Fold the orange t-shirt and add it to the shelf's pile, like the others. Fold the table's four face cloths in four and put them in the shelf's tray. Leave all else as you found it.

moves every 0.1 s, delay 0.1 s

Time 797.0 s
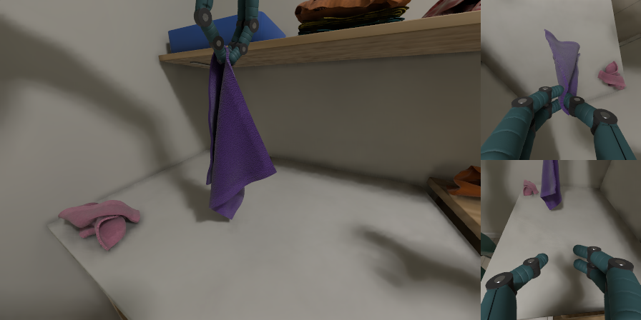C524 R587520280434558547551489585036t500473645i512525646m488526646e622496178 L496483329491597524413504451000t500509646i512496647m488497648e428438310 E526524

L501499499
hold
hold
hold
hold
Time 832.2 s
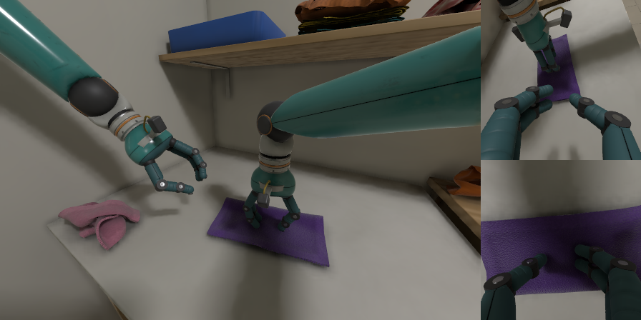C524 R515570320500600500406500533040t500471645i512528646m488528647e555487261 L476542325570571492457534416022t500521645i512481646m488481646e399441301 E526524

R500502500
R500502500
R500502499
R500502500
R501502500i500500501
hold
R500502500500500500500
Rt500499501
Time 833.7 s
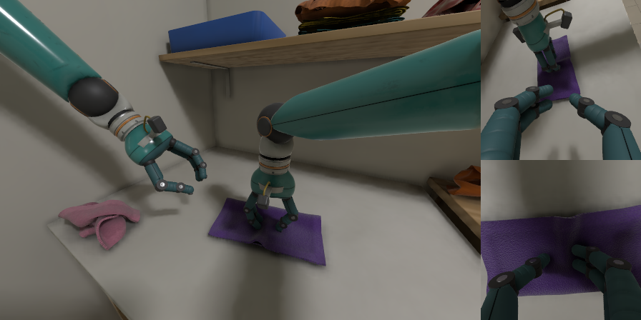C524 R515570320500600500406500533029t500477646i512522647m488523646e555488261 L476542325570571492457534416022t500521645i512481646m488481646e399441301 E526524

Rt500506500i500495500m500496501
Rt500505500i500495500m500496501
Rt500506500i500495500m500496500
R501503500t500506500i500495500m500495500
Rt500506500i500495500m500495500
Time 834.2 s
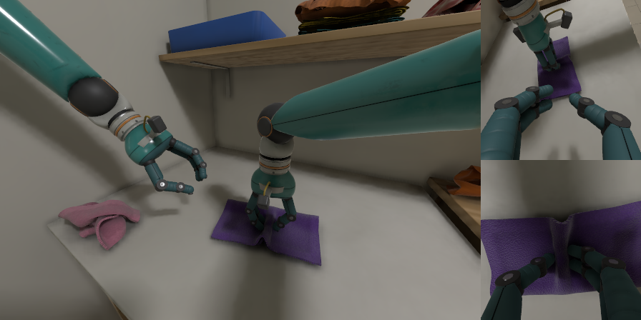C524 R515570320500600500406500533016t500484646i512516647m488518647e555488261 L476542325570571492457534416022t500521645i512481646m488481646e399441301 E526524

R500502500t500506500i500495500m500495500
Rt500506499i500495500m500495500
Rt500502499i500494500m500494500
Ri500493499
R501502499i500493499m500493499
Ri500497499m500492499
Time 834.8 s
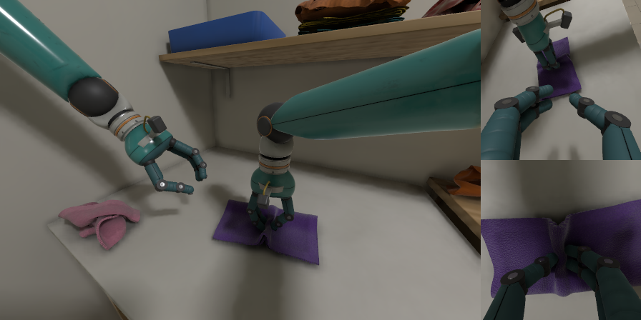C524 R514570320500600500406500533009t500486646i512513648m488513648e555487261 L475542325570571492457534416022t500521645i512481646m488481646e399441301 E526524

hold
Rt500504498i500496498m500496498
Rt500507497i500493497m500494497
Rt500510496i500491497m500492496
hold
hold
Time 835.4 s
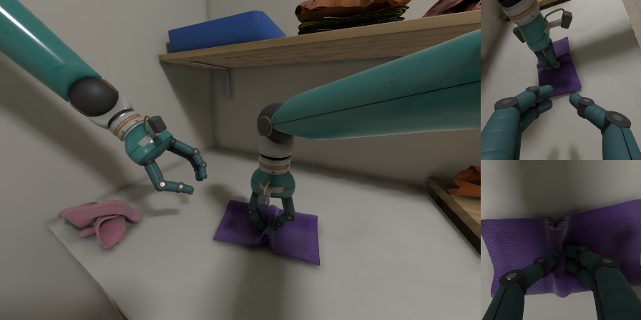C524 R515570320500600500406500533006t500488645i512510647m488512647e555487261 L476542325570571492457534416022t500521645i512481646m488481646e399441301 E526524

hold
R501503500
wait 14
R501502500
hold
hold
hold
hold
R501499500 L500499501499500500500t500509500i500490500m500491500
R501495500 L500499501499500499500t500518500i500482500m500482500
R500490500 L499498501499500499500t500525500i500475500m500475500e495504498
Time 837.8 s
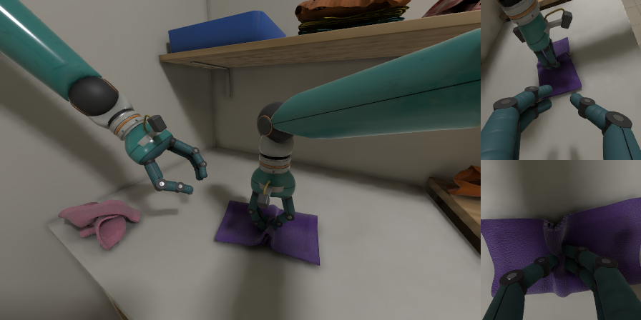C524 R515569320500600500406500533006t500488645i512510647m488511647e555487261 L476542325571570492457533416037t500528645i512474647m488474646e399441301 E526524

R499486500 L498497501498500499500t500521500i500478500m500478500e495504498
R499483500 L498496501498501498500e495503498
R500483500 L498498500497501498500t500506500e496504499
R501482501 L499497501497500498500
R500482500 L500495501498500498500
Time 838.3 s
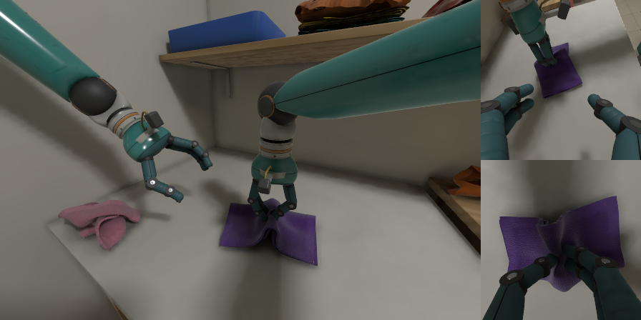C524 R515560321500600500406500533005t500488645i512509647m488511647e558482262 L475540325573568488457531415079t500548645i512453647m488452646e397443300 E526524

R499482499500501501500 L499496500497500498500e495503498
R499481500500502501500 L499495500496500498500e494505498
R500482500500503501500 L500495501496499497500e496505499
R500481500501504501500 L500494501495499496500e495505498
R500480500501504501500 L500493500495499496500e495505498
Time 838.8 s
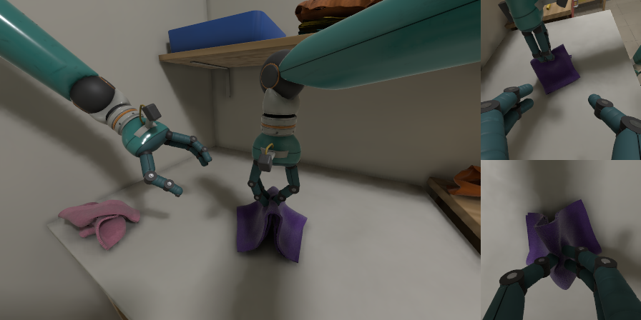C524 R515550320499600501407499537005t500488645i512509647m488512647e561476262 L475537325576563484459527413079t500549645i512452647m488452646e394445299 E526524

R500481499501504501500 L500494500495499497500e496505499
R500482499501505501500 L500494501494499497500e497506500
R500482500501505501500 L500493501494500496500e496506499
R501483500501505501500 L499494500495500496500
R500485499501505501500 L499496500495499497500
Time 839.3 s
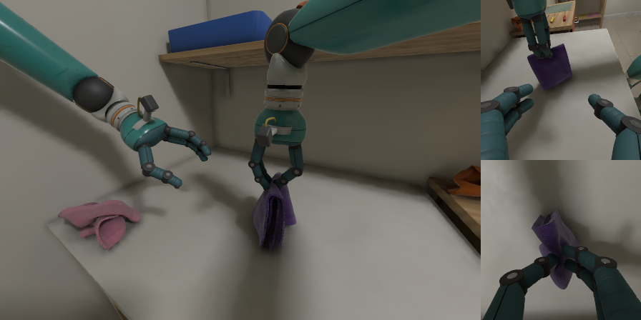C524 R515540320498600504411496545005t500488645i512509647m488512647e565470262 L474533325580556479462520410079t500549645i512452647m488452646e392447299 E526524

R500487499500508501500 L500496500496499497500
R501488500499511502500 L501496500498499498500e495505498
R501488500499512502500 L500496500498499498500e494505497
R501488499499513502500 L500496499498499498500e496504498
R501487499499513502500 L501495500498499498500e497502498
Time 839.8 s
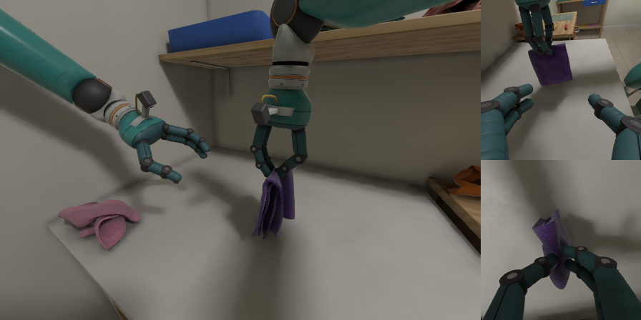C524 R515532320495600503422494562005t500488645i512509647m488512647e567466261 L474530325583551477464517408079t500549645i512452647m488452646e390449298 E526524

R502489499499512502500 L501497499e497504499
R502488499499512502500 L501497500498500498500
R501489498499513502500 L501497500498499498500
R502488499499513501500 L502495500498499498500
R503488498498512501500e502491498 L502495499498499498500
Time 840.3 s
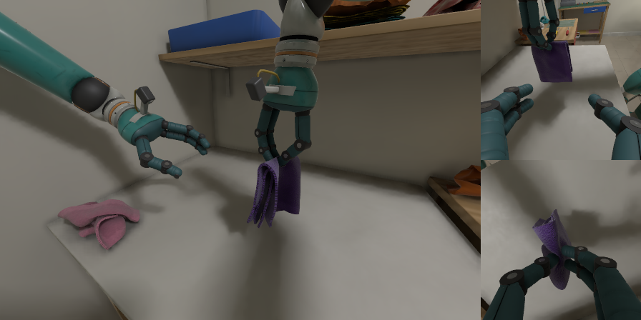C524 R516526319493600503439494579005t500488645i512509647m488512647e570463261 L475528325585548477466515407079t500549645i512452647m488452646e389450297 E526524

R502489498499512502500e504491498 L502497499498499498500
R502489498499513502500 L502497499
R503490498499513502500 L502497499498500498500
R504488498499513502500 L503496500498499498500
R503489497499512502500 L503497499498499498500
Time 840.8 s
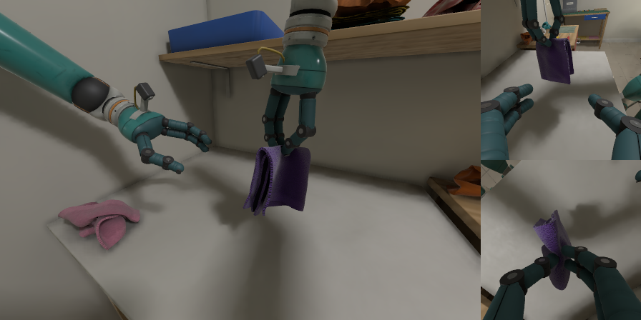C524 R518520318491600502460494591005t500489645i512509647m488512647e572460260 L477526325587544476468513406079t500549645i512452647m488452646e389451297 E526524

R503490497499512502500 L503497499498499498500
R504490497499513502500 L502497499498499498500
R504490497498513502500 L503496499498499498500
R504491496498512502500 L503496499
R504491496499512501500 L504497499498500498500
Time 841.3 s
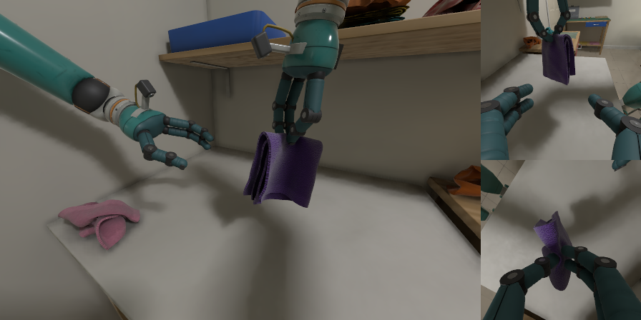C524 R520514316488599502483496598004t500489645i512509647m488512647e576457258 L478524324588540476470510405079t500549645i512452647m488452646e389451297 E526524

R504491496499513501500 L504497499498499498500
R505491496499513502500 L504498499498499498500
R505492496499512502500e508493495 L504497499498499498500
R505493496499512502500e507492495 L504498499498499498500
R505492496499513502500 L504498499
